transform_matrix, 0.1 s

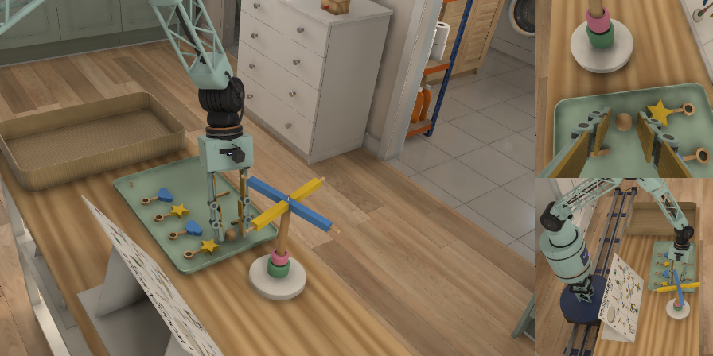R 779 -180 36, -10 -36 -93, -97 26 0, 47. Camera 195 -1042 946, 51 64 -58, 82 -57 9
matrix: -0.242 -0.965 -0.095 0.779 -0.895 0.260 -0.361 -0.180 0.374 -0.002 -0.928 0.036; gripper: 0.047

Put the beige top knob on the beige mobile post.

matrix: -0.242 -0.965 -0.096 0.779 -0.895 0.261 -0.361 -0.180 0.374 -0.002 -0.928 0.036; gripper: 0.021
